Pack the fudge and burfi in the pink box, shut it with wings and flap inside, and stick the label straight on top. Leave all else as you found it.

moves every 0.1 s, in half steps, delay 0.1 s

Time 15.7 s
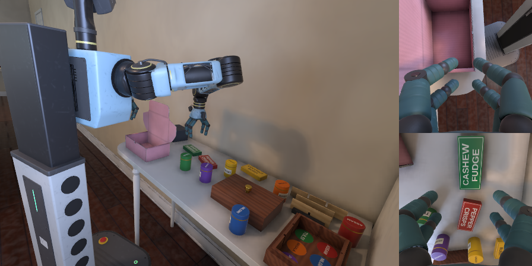C519 R508582493500600500583500556076t519454631i519546631m481546631r481454631e529501422 L415571506535586462426500433020t519518631i519482631m481482631r481518631e325503517

R482548551 L438502573480492483500
R484538541 L451502558485494486500
R490526527 L467500538
hold
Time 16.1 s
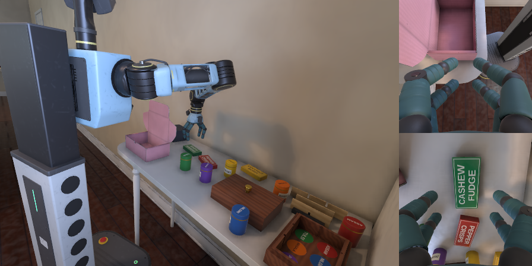C519 R505590502500600500583500556076t519454631i519546631m481546631r481454631e525505434 L405571518545577455429500430020t519518631i519482631m481482631r481518631e314509509

R496504505500500500500
R500500500
hold
hold
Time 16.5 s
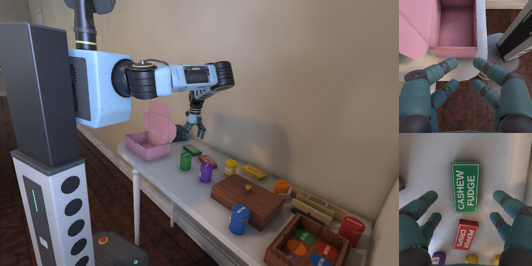C519 R505590503500600500583500556076t519454631i519546631m481546631r481454631e525505435 L404571519546576455429501430020t519518631i519482631m481482631r481518631e313510509

hold
hold
hold
R502498497 L502498497
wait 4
